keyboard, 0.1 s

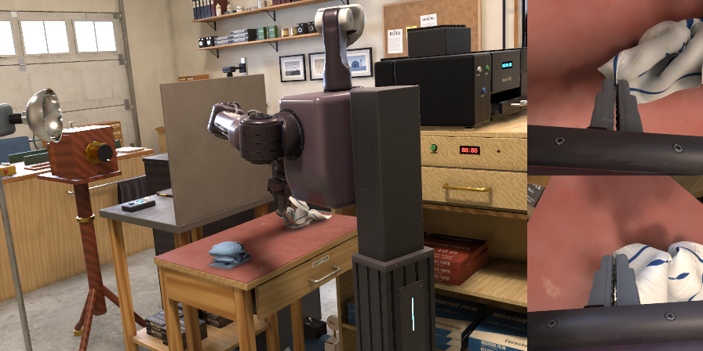R 64 489 2038, -4 99 16, 100 4 -2, 2. L 27 485 1860, -13 93 33, 89 -4 46, 2. Base. Camera 1372, -2 19 98, 100 8 0

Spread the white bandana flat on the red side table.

R> a5 r22 w1 k2 e2 j2 x1 L> a12 r23 k1 q6 l3 x2
